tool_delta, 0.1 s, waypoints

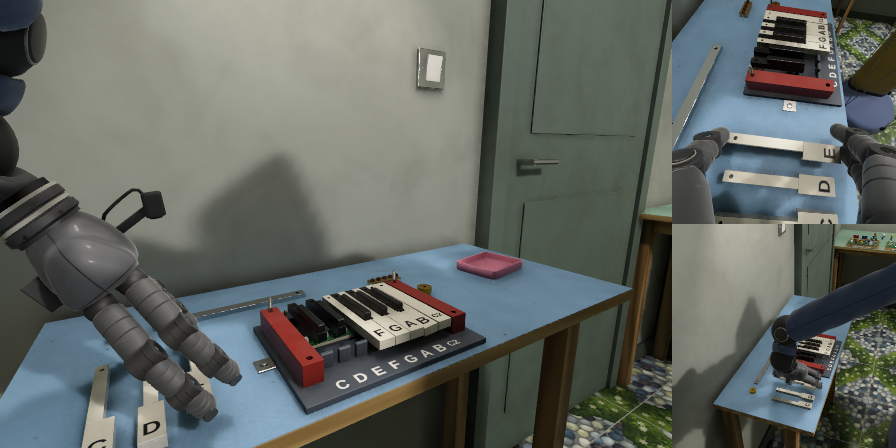R -156 202 340, 51 81 28, 53 -4 -85, 137, tips 0 -83 177, 15 70 179, -15 84 177. Base. Camera 1047, 0 20 98, 100 1 0

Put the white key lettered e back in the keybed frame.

R527503469500501500486t500508502i500500500m500487503
